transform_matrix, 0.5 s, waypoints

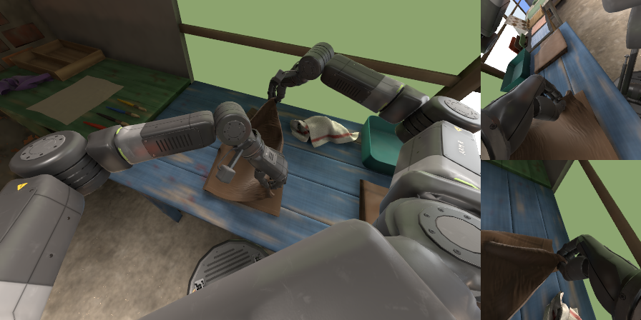R 558 -377 925, 0 0 -100, 99 11 0, 0, tips 17 49 120, 24 59 126, 4 54 123, -13 52 122, -27 54 109. L 253 -185 909, 0 0 -100, 60 80 0, 0, tips 18 -49 120, 16 -61 125, 4 -57 123, -13 -55 121, -28 -56 109. Base. Head -22 52. Camera 97 -31 1334, 51 -23 -83, -37 -93 2
right matrix: -0.106 0.994 -0.001 0.558 0.994 0.106 -0.001 -0.377 -0.001 -0.001 -1.000 0.925; gripper: 0.000; thumb: 0.017 0.049 0.120; index: 0.024 0.059 0.126; middle: 0.004 0.054 0.123; ring: -0.013 0.052 0.122; little: -0.027 0.054 0.109
left matrix: -0.798 0.603 0.004 0.253 0.603 0.798 -0.003 -0.185 -0.004 0.000 -1.000 0.909; gripper: 0.000; thumb: 0.018 -0.049 0.120; index: 0.016 -0.061 0.125; middle: 0.004 -0.057 0.123; ring: -0.013 -0.055 0.121; little: -0.028 -0.056 0.109
base: 0.000 0.000 0.000
head: -0.382 0.908

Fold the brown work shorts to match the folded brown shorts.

right matrix: -0.202 0.979 -0.001 0.615 0.979 0.202 0.000 -0.352 0.001 -0.001 -1.000 0.975; thumb: 0.021 0.075 0.104; index: 0.019 0.034 0.115; middle: 0.004 0.049 0.120
left matrix: -0.797 0.603 0.002 0.284 0.603 0.798 -0.002 -0.155 -0.003 -0.001 -1.000 0.958; thumb: 0.021 -0.073 0.104; index: 0.019 -0.038 0.116; middle: 0.005 -0.051 0.120
head: -0.371 0.906
